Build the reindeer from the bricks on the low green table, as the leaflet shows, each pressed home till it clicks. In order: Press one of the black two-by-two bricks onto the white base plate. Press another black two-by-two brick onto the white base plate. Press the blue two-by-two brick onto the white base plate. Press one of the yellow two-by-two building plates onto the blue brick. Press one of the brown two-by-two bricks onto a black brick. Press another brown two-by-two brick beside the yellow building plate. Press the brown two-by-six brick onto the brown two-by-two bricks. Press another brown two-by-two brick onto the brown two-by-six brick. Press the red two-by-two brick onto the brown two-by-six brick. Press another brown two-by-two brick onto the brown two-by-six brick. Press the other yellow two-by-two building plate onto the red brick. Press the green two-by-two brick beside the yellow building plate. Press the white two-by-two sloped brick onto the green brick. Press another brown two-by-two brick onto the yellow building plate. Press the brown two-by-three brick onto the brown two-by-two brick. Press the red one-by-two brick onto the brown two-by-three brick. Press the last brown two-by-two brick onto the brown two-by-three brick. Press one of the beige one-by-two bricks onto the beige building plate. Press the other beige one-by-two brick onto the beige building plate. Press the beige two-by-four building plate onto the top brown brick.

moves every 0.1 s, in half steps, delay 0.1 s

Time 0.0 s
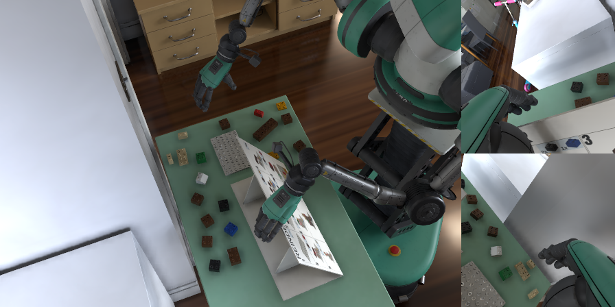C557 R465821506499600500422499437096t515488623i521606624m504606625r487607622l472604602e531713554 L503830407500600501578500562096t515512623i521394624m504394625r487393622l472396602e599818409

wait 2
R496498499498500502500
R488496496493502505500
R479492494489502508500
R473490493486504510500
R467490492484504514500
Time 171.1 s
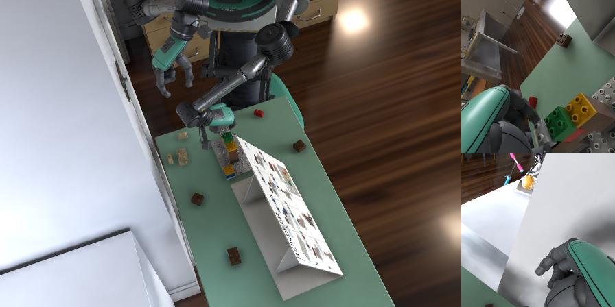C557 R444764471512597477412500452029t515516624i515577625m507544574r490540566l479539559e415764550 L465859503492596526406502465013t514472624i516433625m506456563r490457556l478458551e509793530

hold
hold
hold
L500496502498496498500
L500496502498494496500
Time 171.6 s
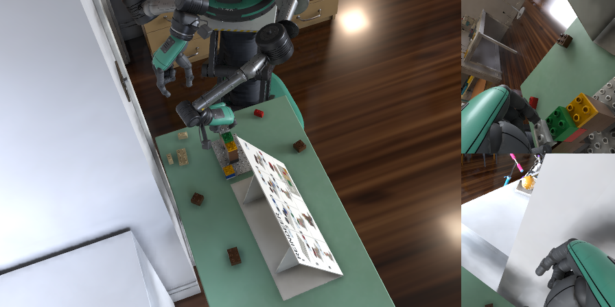C557 R445764471512597477412500452029t515516624i515577625m507544574r490540566l479539559e415764550 L465859503492596526406502465013t514472624i516433625m506456563r490457556l478458551e510792530

L500498500498494496500
L500504500
L502506498
L502506498
L500506498
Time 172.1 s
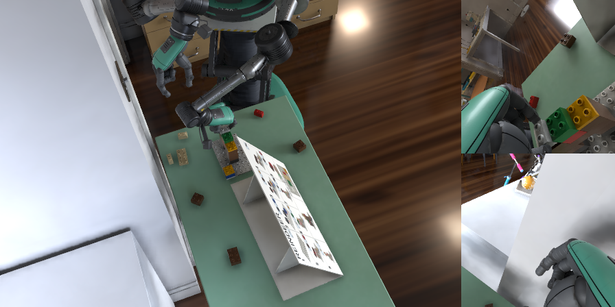C557 R444764471512597477412500452029t515516624i515577625m507544574r490540566l479539559e415764550 L465860503493597525408503462013t514472624i516433625m506456563r490457556l478458551e509793530

L500508500
L500512502
L500516502
L500522502
L500524502
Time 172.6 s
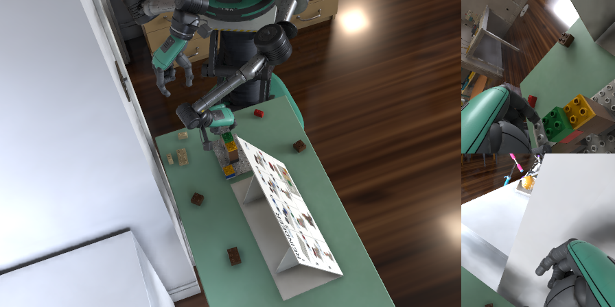C557 R444764471512597477412500452029t515516624i515577625m507544574r490540566l479539559e415764550 L465861503493597525408503462013t514472624i516433625m506456563r490457556l478458551e508794531

L500520502
L500520502
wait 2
L500514502t503480493i503521493
L500506500t501500500i500501500
L500504500t500501500i500499500
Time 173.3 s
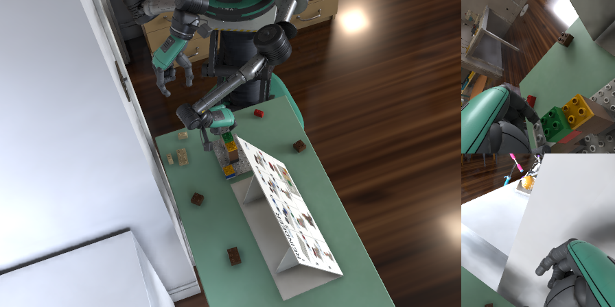C557 R444764471512597477412500452029t515516624i515577625m507544574r490540566l479539559e415764550 L465862502493597525408503462014t513473623i515433625m506456563r490457556l478458551e508794531

L498500500t500501500i500499500
Lt500501500i500499500
L500494500t501502500i501498500
L500480500500502500500t502510500i501491500m500501504r500501502l500501503e500480500
L502462500500506500500t502509500m500500506r500502506e504462500
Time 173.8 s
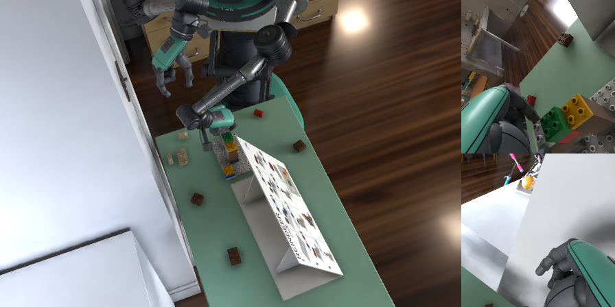C557 R444764471512597477412500452029t515516624i515577625m507544574r490540566l479539559e415764550 L465861502493597525408503462019t513476624i515429625m506456563r490457556l478458551e508794531

L514454500496516500500t501506501i500496500m500500506r500501505l501502506
L528458500494526500500m500500506l500501503e536444494
L546474500494534498500m500501505r500500502l500500503e544444494
L558490498494536498500t501499500r500500502l500500502e552454494
L566506498494538498500m500500502r500500502e562462496
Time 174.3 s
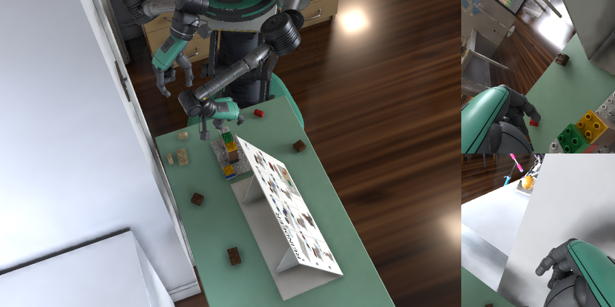C557 R444764471512597477412500452029t515516624i515577625m507544574r490540566l479539559e415764550 L471853502497597522403502478030t514484625i515423625m506457572r490459562l478460557e514782530

L566512498494538500500r500500502
L566516498494538500500l501500501
L564518498492538502500r500501501
L564518498492538502500r500501501l500501501
L564518500492536502500r500501501l500501501
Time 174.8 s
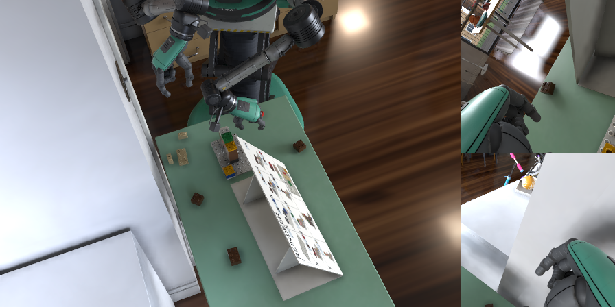C557 R444764471512597477412500452029t515516624i515577625m507544574r490540566l479539559e415764550 L489856501503599515401501514029t515483624i515423625m506457574r490459565l479460559e531775529

L564518498492536502500
L566520498494538502500
L566518496494538502500
L566518498494538502500e584508522
L564518498494536504500e592526526
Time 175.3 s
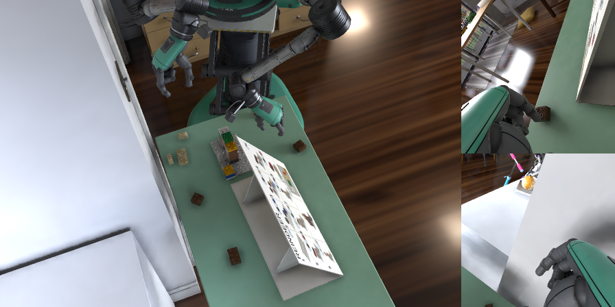C557 R445764471512597477412500452029t515516624i515577625m507544574r490540566l479539559e415764550 L506861500505600508411501546029t515483624i515423625m506457574r490460566l479461560e549772532

L566522500494536504500e600540534
L566524498494538506500e604546546
L564522496494538506500e600548556
L556524498494534504500e588546558
L546526500494528504500e566542552
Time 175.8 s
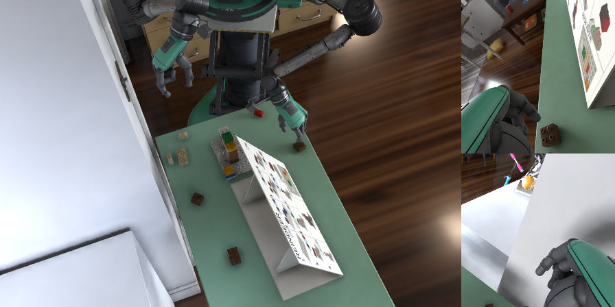C557 R445764471512597477412500452029t515516624i515577625m507544574r490540566l479539559e415764550 L521866499502600503429500570029t515483624i515423625m506457574r490460566l479461560e574781542

L530528500496520504500e546538540
L516528500498514502500e528534526
L506518500
hold
hold
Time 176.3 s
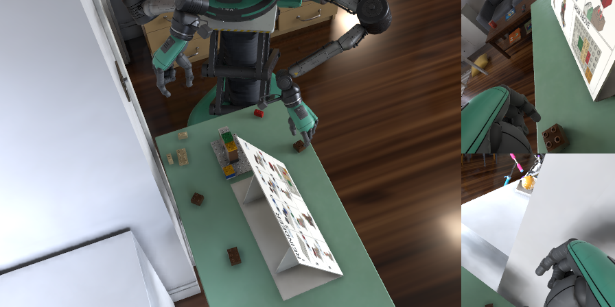C557 R445764471512597477412500452029t515516624i515577625m507544574r490540566l479539559e415764550 L528873499500600500442500581029t515483624i515423625m506457574r490460566l479461560e585789551

hold
L502524498500502500500t500495500i500505500
L504548496
L502548498500502500500i500505500
L500530498t500496500i500505500
L500512500t500496500
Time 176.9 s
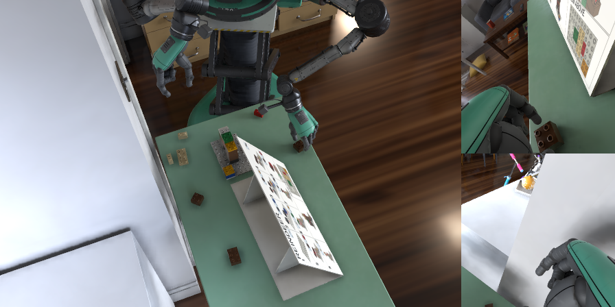C557 R445764471512597477412500452029t515516624i515577625m507544574r490540566l479539559e415764550 L528880498500600500443500582022t515479624i515427625m506457574r490460566l479461560e583792550

L500504502t500496500i500505500
Lt500496500i500505500
Lt500499500i500501500
Lt501484496i502515496m500500498r500500499l500500499
Lt503469489i505529488m500500497r500500497l501500497
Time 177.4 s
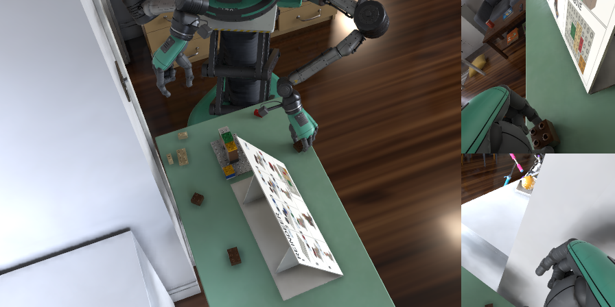C557 R445764471512597477412500452029t515516624i515577625m507544574r490540566l479539559e415764550 L528882498500600500443500582016t515475625i515432626m506457574r490460566l479461560e583793549

Lt504460482i506538481m500500497
Lm500500497r500500497l501499497
Lt510463483i498537481m500500497r500500497l501499497
Lt514463483m500500497r500500497
L500496500m500500497r500500497l500500498
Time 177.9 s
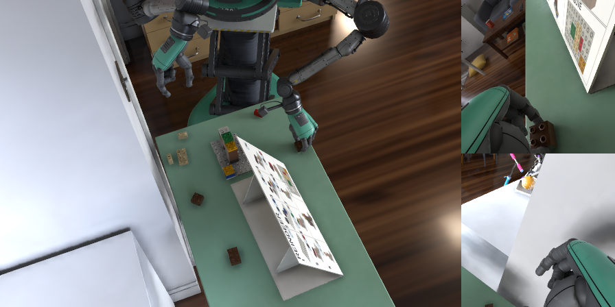C557 R445764471512597477412500452029t515516624i515577625m507544574r490540566l479539559e415764550 L528882498500600500443500582013t511473624i517434625m506456569r490460561l479460555e583793549

L500482500500504500500
L498466500500508500500t504461482i506536482m500500497r500499497l500500498
L494456504500516500500
L488454506500526500500m500500497l500499498
L478456510500534500500e524496528
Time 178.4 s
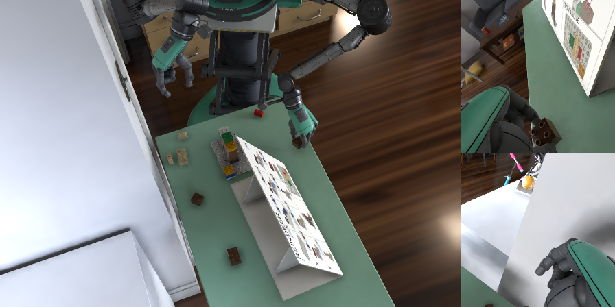C557 R445764471512597477412500452029t515516624i515577625m507544574r490540566l479539559e415764550 L527875499500600500450500586013t520473624i515434625m507456565r491459557l479460552e585791552

L468460514500538500500t500462482i507537482m500499498r499499499l500499499
L462466518500540500500
L458470518500540500500
L456476520500540500500r500498499l500499500
L454480522500540500500
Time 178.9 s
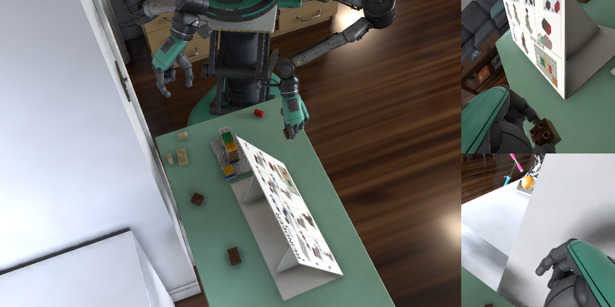C557 R445764471512597477412500452029t515516624i515577625m507544574r490540566l479539559e415764550 L518866502500600500481500598014t519473624i515434625m507455562r490458556l478459551e589790557

L452480518500540500500
L450480514500540500500e496486494
L448480508500540502500t500462483
L448480504500538502500
L448482496500538500500
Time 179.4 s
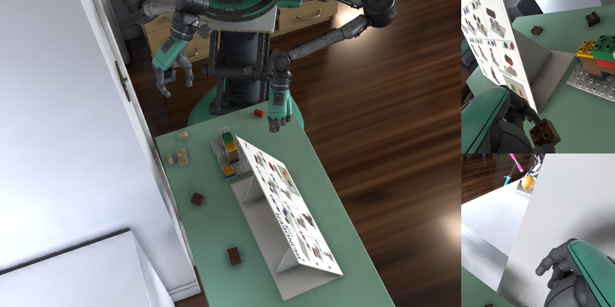C557 R445764471512597477412500452029t515516624i515577625m507544574r490540566l479539559e415764550 L506861506500600500516500599014t518473624i515433625m507455562r490457556l478458551e589787556

L450482490500540500500
L450482484500540500500
L452482480500538500500
L454484478500538500500e476480476
L456484474500540502500e476478478
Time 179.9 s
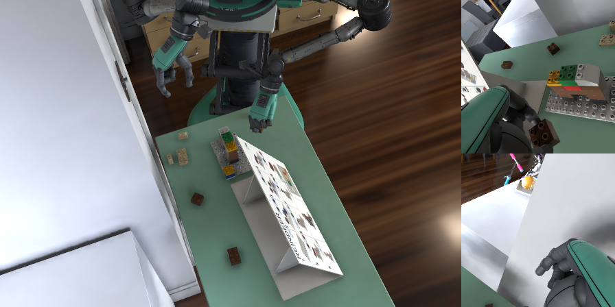C557 R445764471512597477412500452029t515516624i515577625m507544574r490540566l479539559e415764550 L493857503501600500549500587014t516473624i515433625m507455562r490457556l478458551e584785551

L456484472500540502500
L458484470500540500500
L458486468500540500500
L458488468500538500500
L458490468500538500500
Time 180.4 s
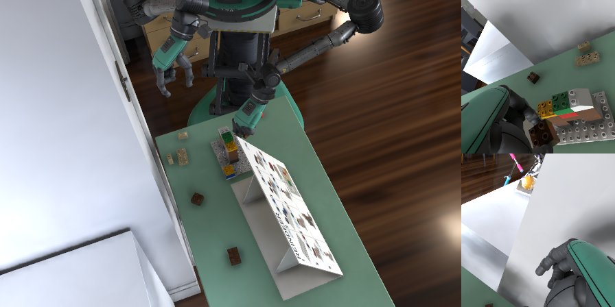C557 R445764471512597477412500452029t515516624i515577625m507544574r490540566l479539559e415764550 L482853495500600500576499565014t516473624i515433625m507455562r490457556l478458551e576780544

L458490468500538500500
L462494470498536500500
L466502476498532502500
L478512486500524502500e472516482
L488518492500514500500t502462482i507538481
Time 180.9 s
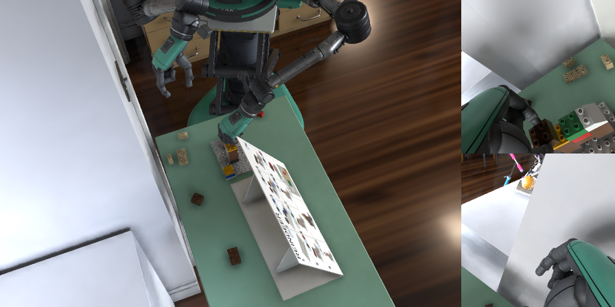C557 R444764471512597477412500452029t515516624i515577625m507544574r490540566l479539559e415764550 L472852488500600500592500539014t516473624i515433625m507455562r490457556l478458551e566782537

L496514498498506500500
hold
hold
hold
L500502500502492502500t510463483
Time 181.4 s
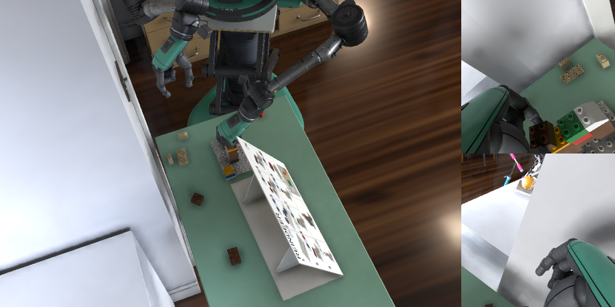C557 R445764471512597477412500452029t515516624i515577625m507544574r490540566l479539559e415764550 L471855487500600500594500535013t509472623i517433625m507455562r490457556l478458551e564784536

L500504502504484504500
L500506502504478504500
L498504502504478504500
L498502502504486502500t511462483i505537481
hold
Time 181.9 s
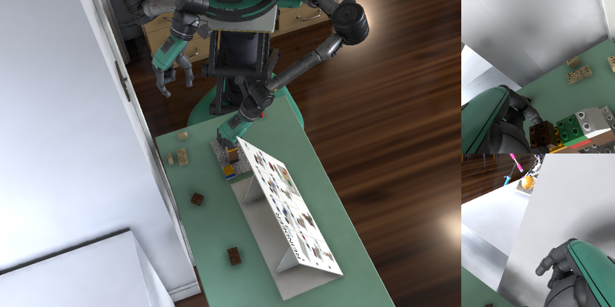C557 R445764471512597477412500452029t515516624i515577625m507544574r490540566l479539559e415764550 L471856487497600502588501547013t510472623i517433625m507455562r490457556l478458551e565783536

hold
L500502504500496500500
L500506506500494500500
L500508506
L500506504
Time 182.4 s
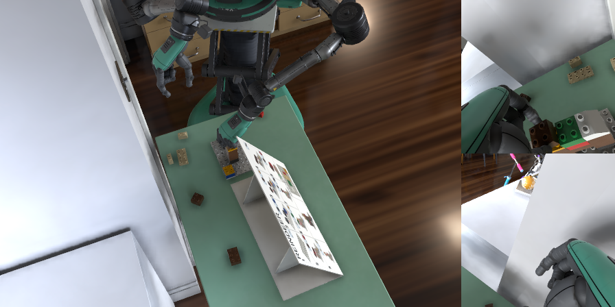C557 R445764471512597477412500452029t515516624i515577625m507544574r490540566l479539559e415764550 L471857488497600503586501551014t514473624i516433625m507455562r490457556l478458551e565782536

L500506504
L500506502
L500506502t508462482i506537482
L500506500
L500510502
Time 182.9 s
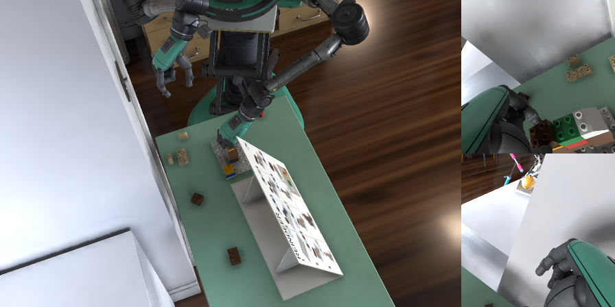C557 R445764471512597477412500452029t515516624i515577625m507544574r490540566l479539559e415764550 L471858489497600503586501551014t515473624i516433625m507455562r490457556l478458551e565783536

L500518502
L500524502
L500528502
L500530502t505462483
hold
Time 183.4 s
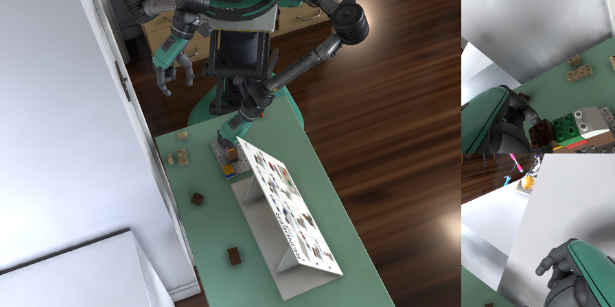C557 R445764471512597477412500452029t515516624i515577625m507544574r490540566l479539559e415764550 L471859489496600502586502551014t515474624i515434625m507455562r490457556l478458551e564783536

hold
hold
L502514502e496498498
L502504502e498492500
L500498500
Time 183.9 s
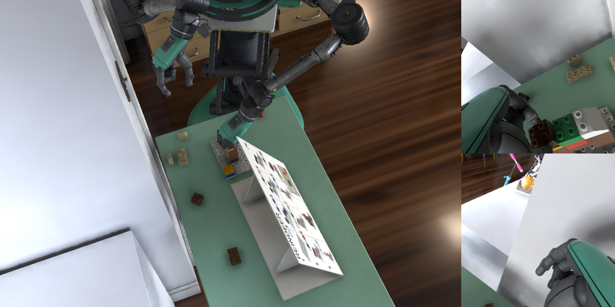C557 R445764471512597477412500452029t515516624i515577625m507544574r490540566l479539559e415764550 L471859489496600503586502551014t515474624i515434624m507455562r490457556l478458551e564783536

L500492502
hold
hold
hold
hold
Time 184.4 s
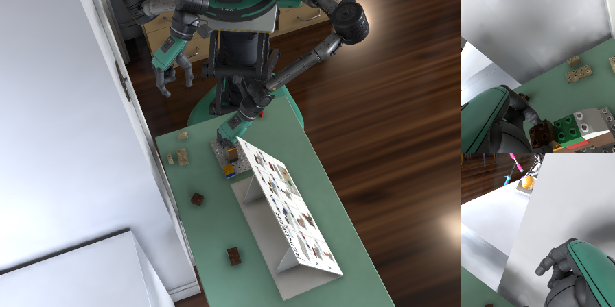C557 R445764471512597477412500452029t515516624i515577625m507544574r490540566l479539559e415764550 L471858489497600503586501551014t515474624i515434625m507455562r490457556l478458551e564782536

hold
hold
L500496500498508500500
L502494498498516500500
L502494498498520500500
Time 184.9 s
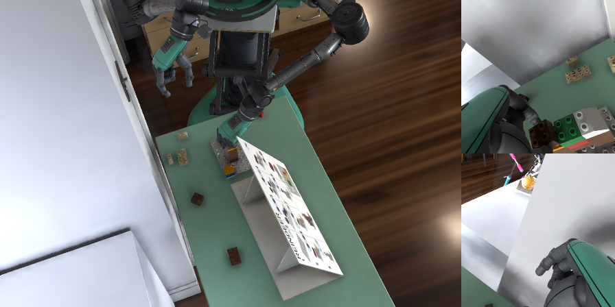C557 R445764471512597477412500452029t515516624i515577625m507544574r490540566l479539559e415764550 L471858489497600503587501548014t515474624i515434625m507455562r490457556l478458551e564782536

L502496498496518500500
L500498500498512500500
L500498500
hold
hold
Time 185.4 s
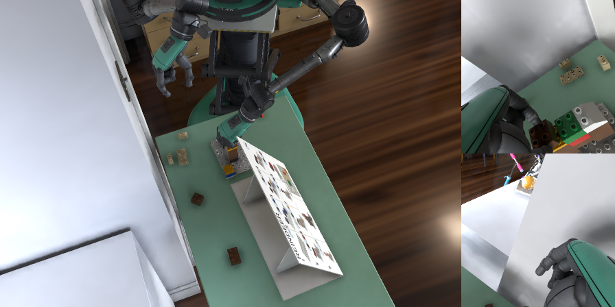C557 R445764471512597477412500452029t515516624i515577625m507544574r490540566l479539559e415764550 L471857488497600502592502539014t515474624i515434625m507455562r490457556l478458551e565785536

L500500502500502502500
L498504502
L498506504
L498506504
L500506504
L500506502
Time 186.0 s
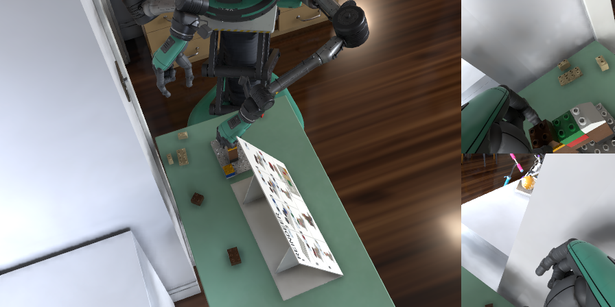C557 R445764471512597477412500452029t515516624i515577625m507544574r490540566l479539559e415764550 L471858489496600502593503538014t515474624i515434625m507455562r490457556l478458551e565785536

L500506502
L500506500
L500510500
L500516500
L500522500
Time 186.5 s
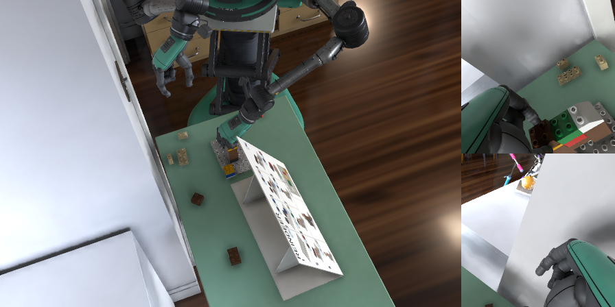C557 R445764471512597477412500452029t515516624i515577625m507544574r490540566l479539559e415764550 L470859489496600501592503538014t515474624i515434625m507455562r490457556l478458551e565786536

L500526500
L500522500
hold
hold
L502514500t503470489i505528488
L502508500t501489498i502510498
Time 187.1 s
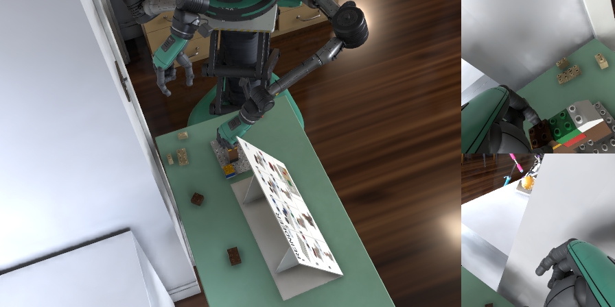C557 R445764471512597477412500452029t515516624i515577625m507544574r490540566l479539559e415764550 L470860489496600501592504538014t515474624i515434624m507455562r490457556l478458551e565787536

L502504500t500501500i501500500
L502502500t500501500i500499500
Lt500501500i500498500
L500498500t500501500i500498500
L500484500t500506499i500495500m500500502r500501501l500501501e498486500
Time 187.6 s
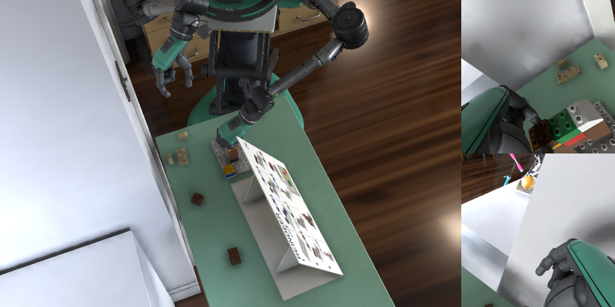C557 R444764471512597477412500452029t515516624i515577625m507544574r490540566l479539559e415764550 L470860489496600502593503538018t515477624i515432625m507455562r490457556l478458551e565787536

L500466502t500509500i500490500m500501506r500501502l500500503
L502450514t500506500i500492500r500502506l500501504
L504440528i500497501m500500506r500501504l501503504
L504432540m500500506r500501506l501502505
L506432546i500501500r500501505
